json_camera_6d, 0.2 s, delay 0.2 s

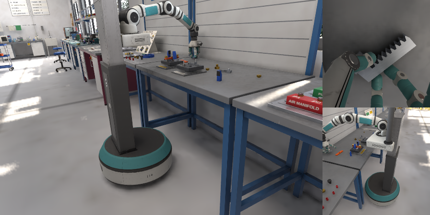R 316 -490 2091, 6 93 35, -93 -8 36, 23, tips 0 -14 148, 112 -37 129, 11 17 148, -14 21 147, -42 -14 146. Base. Camera 1150, -6 -93 -35
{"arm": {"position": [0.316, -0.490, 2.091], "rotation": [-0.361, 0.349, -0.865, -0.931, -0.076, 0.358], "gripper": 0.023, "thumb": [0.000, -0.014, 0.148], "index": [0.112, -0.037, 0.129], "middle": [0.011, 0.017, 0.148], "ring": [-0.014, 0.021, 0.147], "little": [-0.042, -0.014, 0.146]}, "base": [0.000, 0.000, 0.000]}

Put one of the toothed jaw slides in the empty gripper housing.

{"arm": {"position": [0.303, -0.478, 2.000], "rotation": [-0.662, 0.287, -0.692, -0.748, -0.194, 0.635], "gripper": 0.008, "thumb": [0.000, -0.008, 0.148], "index": [0.112, -0.037, 0.129], "middle": [0.010, 0.013, 0.147], "ring": [-0.014, 0.020, 0.147], "little": [-0.043, -0.014, 0.147]}, "base": [0.000, 0.000, 0.000]}
